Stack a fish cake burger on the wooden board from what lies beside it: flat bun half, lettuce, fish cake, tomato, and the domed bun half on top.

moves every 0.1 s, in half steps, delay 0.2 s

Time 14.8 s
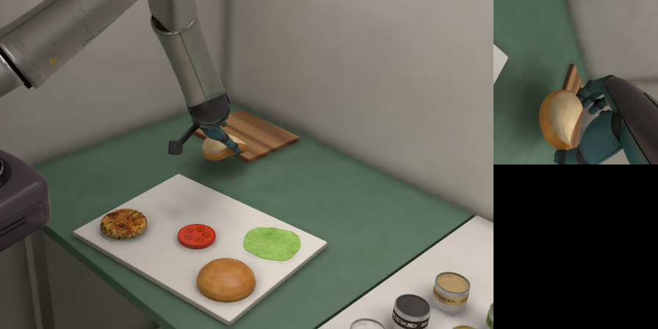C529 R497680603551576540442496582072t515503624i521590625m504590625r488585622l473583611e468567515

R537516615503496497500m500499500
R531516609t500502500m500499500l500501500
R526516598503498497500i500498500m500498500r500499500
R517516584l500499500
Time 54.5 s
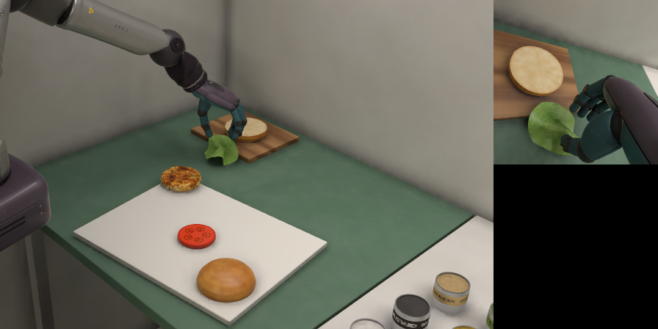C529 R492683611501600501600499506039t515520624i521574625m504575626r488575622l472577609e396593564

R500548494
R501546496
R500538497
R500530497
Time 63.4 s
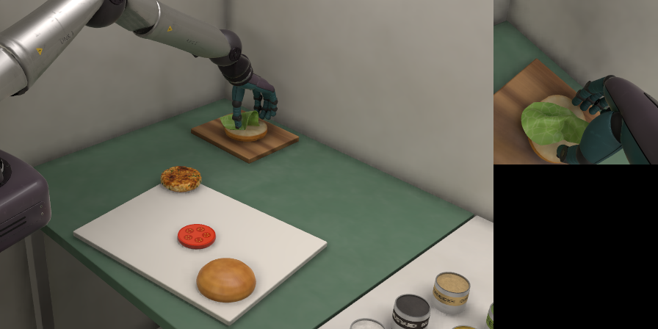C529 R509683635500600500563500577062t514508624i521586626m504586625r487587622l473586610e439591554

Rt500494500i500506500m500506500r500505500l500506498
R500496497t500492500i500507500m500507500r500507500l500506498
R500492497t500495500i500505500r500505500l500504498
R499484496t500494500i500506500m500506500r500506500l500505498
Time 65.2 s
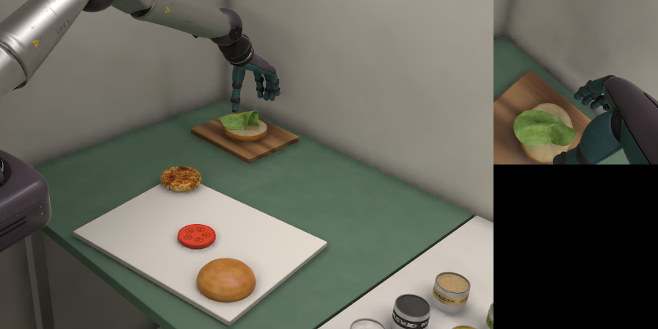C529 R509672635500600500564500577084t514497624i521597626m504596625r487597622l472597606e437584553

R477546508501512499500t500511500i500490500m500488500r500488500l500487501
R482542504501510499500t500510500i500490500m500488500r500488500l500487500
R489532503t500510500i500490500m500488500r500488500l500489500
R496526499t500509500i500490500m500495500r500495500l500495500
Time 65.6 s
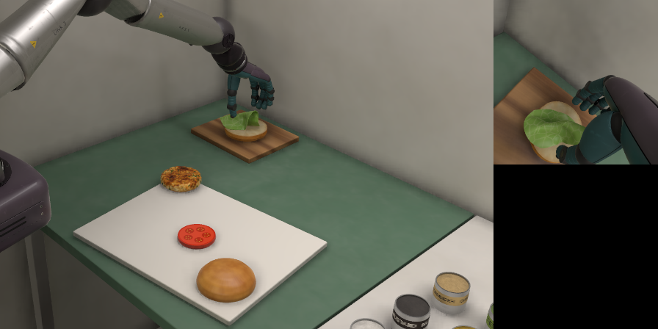C529 R505680636501600501569499573052t515513625i521581626m504579625r488579622l472579609e433588556

R499524499t500503500i500494500m500496500r500496500
R500522497t500503500i500496500
R500520497t500504499i500496499
Rt501513497i500492498m500496499
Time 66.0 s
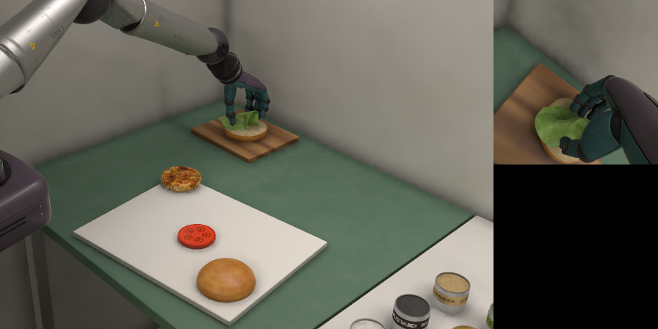C529 R505685637502600501569498572036t515520625i521572626m504571625r488572622l472574609e433591557

Rt500497500i500504500m500504500r500504500l500504500
R501500496
R504500496t499488502i500509501m500507501r500505500l500504500
R507500496t500488500i500507500m500506500r500505500l500504500
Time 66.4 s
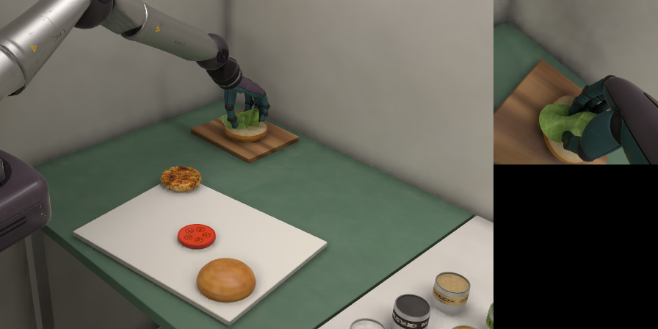C529 R505686637502600501570498572031t515525624i521570625m504572625r488573622l472576609e433592557

Rt500490500i500507500m500505500r500504500l500504500
R507498496t500488499i500509500m500508500r500506500l501505500
R507498496t500495500i500507500m500508500r500505500l500505500
R507498496t500497500i500507500m500512500r500507500l501504500
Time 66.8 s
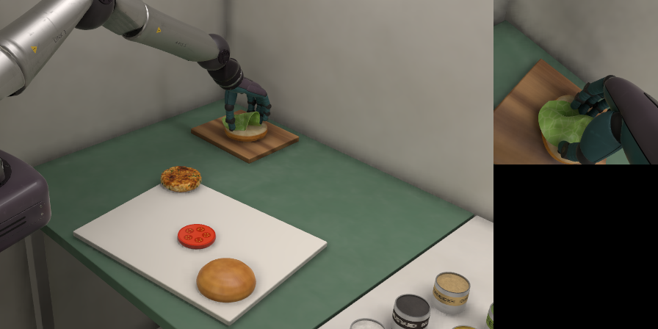C529 R506687636502600501569498572056t515509624i521581625m504580625r488580622l472582609e434593557

R507498496i500503500m500506500r500505500
Rm500501500
Rl500501500
Rm500498500
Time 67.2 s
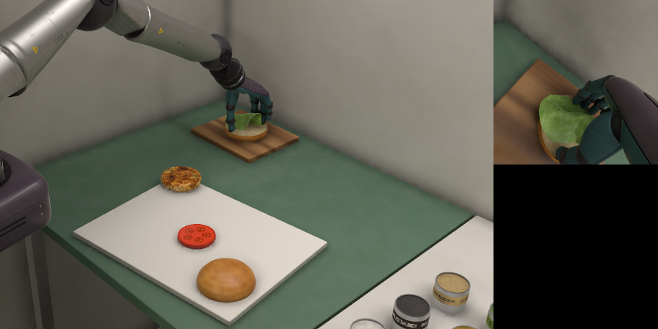C529 R507686636502600501569498572066t515506624i521587626m504589625r488587622l473586609e435593557

Rl500501500
Rl500502500
hold
R500490497l499501500
R500474497
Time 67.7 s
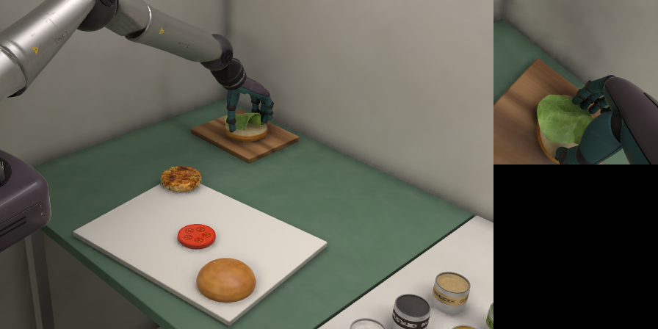C529 R507686636502600501569498572066t515506624i521587626m504587625r488587622l473589609e435593557

R497454497t500506500i500496500m500495500r500495500l500491500
R496440499501500499500
R496436499504500496500t500512500i500489500m500488500r500488500l500490499
R497446497509500492500t500511500i500488500m500488500r500488500l500490500e477460497
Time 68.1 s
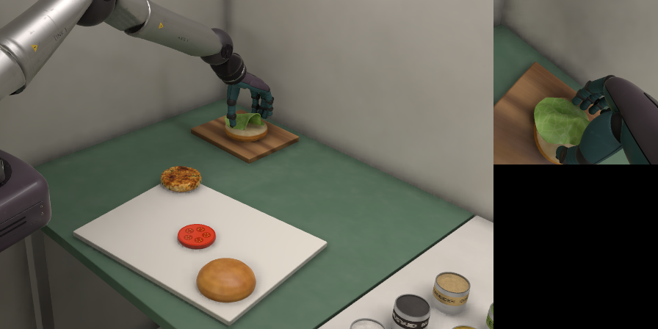C529 R506681636502600501569498572058t515510624i521584626m504583625r488583622l473581610e434589556

R497466497510500490500t500511500i500488500m500488500r500488500l500488500
R499494496t500510500i500487500m500488500r500488500l500488500
R500514497t500510500i500487500m500488500r500487500l500488500
R501526496t500510500i500488500m500489500r500492500l500495500
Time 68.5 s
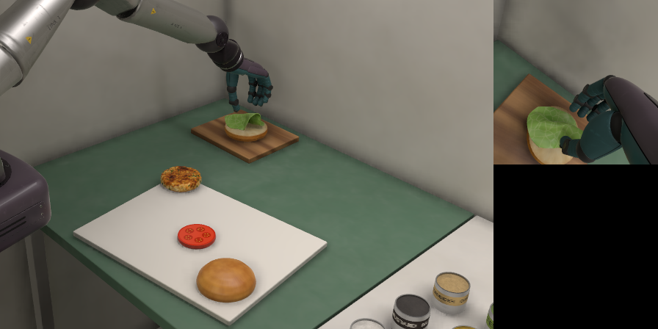C529 R506674636507600506569491572026t515525624i521567626m504566625r488566622l472566609e431583556

R500526497t500504500i500495500m500495500r500495500l500498500
R500524494500500503500t500504500m500498500
R500524494t500501500i500502500m500502500r500501500l500502500
R502524490497502503500
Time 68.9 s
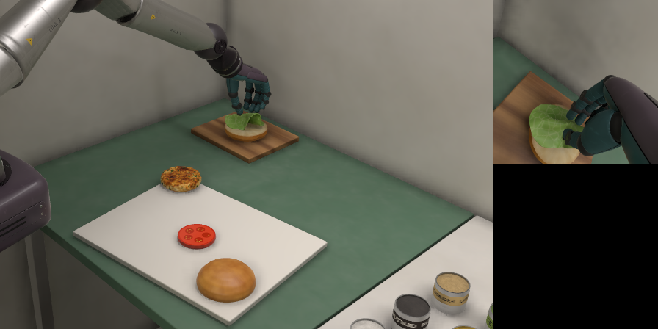C529 R506679636506600506569491572012t515532625i521559626m504559625r488559622l472562609e431586556

R502524490t500498500i500503500m500504500r500504500l500503500
R500522492497500503500
R500520492t500496500i500505500m500504500r500504500l500504500
R500518492
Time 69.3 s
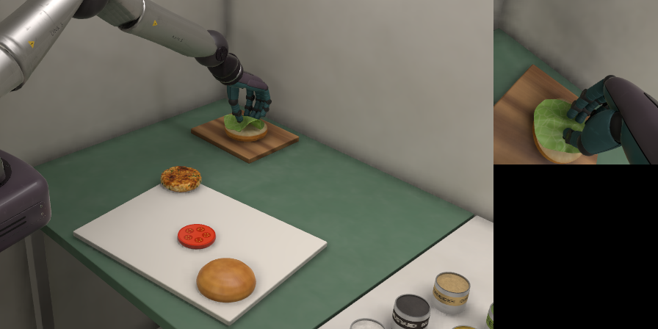C529 R506683635505600504570493571016t515531625i521562626m504563625r488563622l472565609e432588557

R499514490499500501500t500495500i500505500m500505500r500505500l500505500
R496510490
R494504489499500501500t500493500i500506500m500507500r500507500l500507500
R494502489499500501500m500505500l500505500
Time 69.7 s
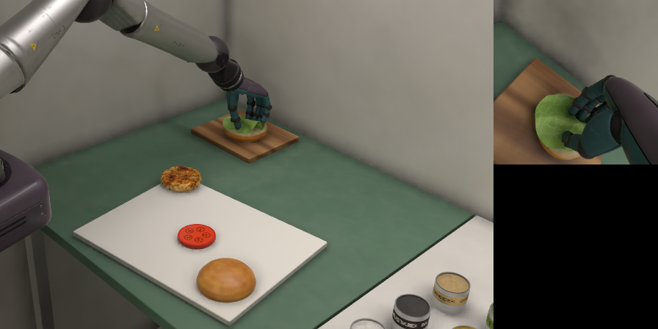C529 R506686634504600503570495572027t515526625i521568626m504568625r488568622l472570609e433590557

R494498489t500491500i500508500m500507500r500507500l500507500
R494500489499500501500t500492500
R494498489t500493500
R497500491499500501500t500498500
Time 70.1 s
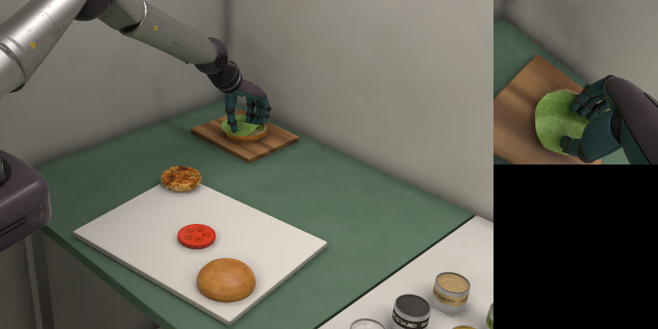C529 R505686632503600503570496572044t515517625i521576626m504576625r487576622l472578610e433588557

R499498496t500501500
hold
R500498497
Rt500501500
hold
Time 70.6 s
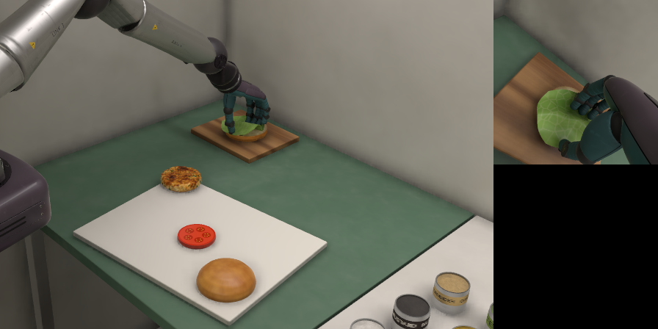C529 R505686632503600502570497572044t515517625i521577626m504576625r487576622l472578609e433588556

R500494497
R500488497
R500478497
R500470497
R500462497
R500456497
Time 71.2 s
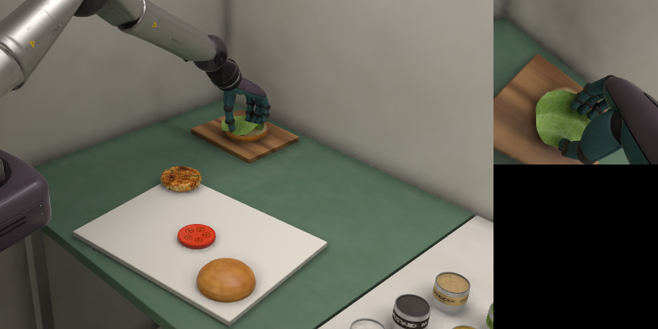C529 R505683632503600502570497572044t515517625i521577626m504576625r487576622l472578609e432586556

R500452497
R497448494501500499500
R489460477500496486500
R479472459500490472500
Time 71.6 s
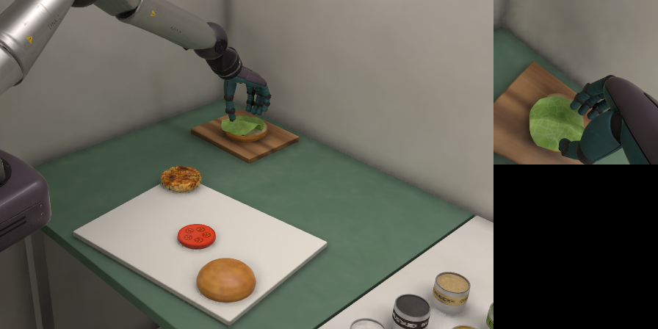C529 R504675632503600502570496572044t515517625i521577626m504576625r487576622l472578609e431581555

R470484440500486460500
R464490432499484456500
R465494433496482459500
R468498439495480463500m500501500r500501500l500501500
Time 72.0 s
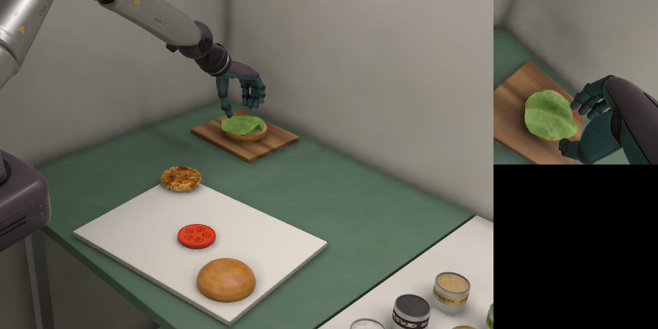C529 R500672623525597504561481577044t515517625i521577626m504576625r487576622l472578609e424570553

R472502446492472469500
R474504447490466473500
R478504449489462474500
R475504449489462474500t500499500i500501500l500501500
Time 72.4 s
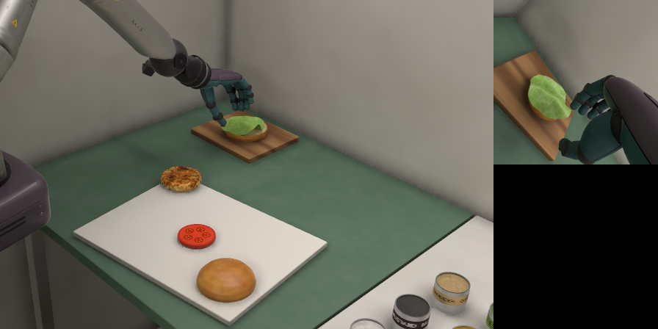C529 R497672615541591504546475585045t515517625i521577626m504577625r487577622l472579609e422564550

R474506447488460476500
R474508447488460476500m500501500r500501500
R474510445486460474500t500499500
R475510446488462476500
